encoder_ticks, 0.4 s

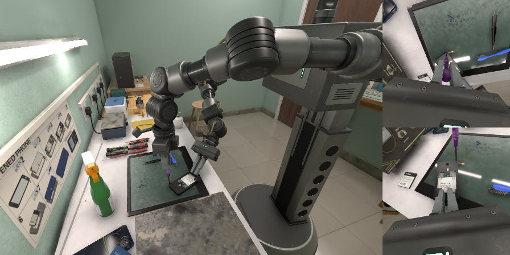R joints 62 6 -107 88 -8 -45 -91, 536 125 30, 57 54 -62, 68 -73 0, 8. L joints 96 6 -127 59 -61 23 -51, 647 166 116, 0 1 -100, -30 -95 -1, 15. Torso joints 738. Camera 636 651 521, -14 -87 -48, -99 16 0
2758,2119,835,3055,1953,1531,1017,8,3143,2118,605,2715,1350,2312,1465,15,738

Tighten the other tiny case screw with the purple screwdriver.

2757,2118,836,3050,1946,1535,1019,9,3152,2109,571,2717,1380,2339,1273,0,738
